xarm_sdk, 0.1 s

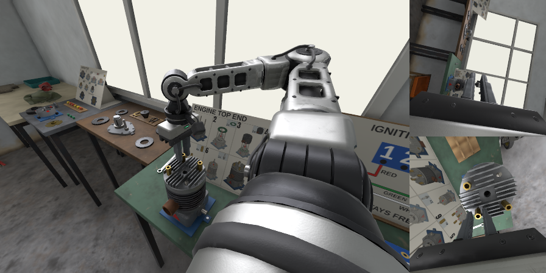R 322 -359 211, 0 0 -100, 15 99 0, 21. L 480 269 219, 36 -93 0, 0 0 100, 13. Base. Head -60 34. Camera 84 -77 526, 41 -72 -57, -87 -50 0
right.set_servo_cartesian([322.0, -358.9, 211.2, -180.0, 0.2, 171.6])
right.set_gripper_position(164)
left.set_servo_cartesian([480.0, 269.2, 219.4, 90.1, -0.2, 20.8])
left.set_gripper_position(98)
base.move(0.0, 0.0, 0.0)
head.move(-60.2, 34.4)

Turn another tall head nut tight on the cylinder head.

right.set_servo_cartesian([322.2, -358.9, 211.4, -180.1, 0.2, 171.5])
right.set_gripper_position(1)
left.set_servo_cartesian([480.1, 269.3, 219.3, 90.1, -0.2, 20.8])
head.move(-60.1, 34.4)
